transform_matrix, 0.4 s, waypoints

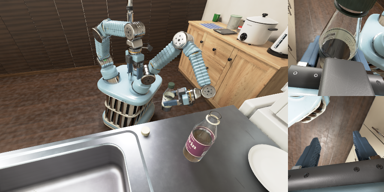R 288 237 834, 0 0 -100, 34 94 0, 70. L 269 434 719, 37 -85 -37, -92 -40 0, 61. Camera 837 574 1243, -67 -33 -66, -48 88 5
right matrix: -0.939 0.345 -0.004 0.288 0.345 0.939 0.001 0.237 0.004 -0.001 -1.000 0.834; gripper: 0.070
left matrix: 0.143 -0.918 0.369 0.269 -0.339 -0.396 -0.853 0.434 0.930 -0.003 -0.368 0.719; gripper: 0.061

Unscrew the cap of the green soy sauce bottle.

right matrix: -0.280 0.960 -0.002 0.298 0.960 0.280 0.003 0.262 0.003 -0.001 -1.000 0.830
left matrix: 0.021 -0.998 0.054 0.283 -0.375 -0.058 -0.925 0.331 0.927 -0.001 -0.376 0.697; gripper: 0.054
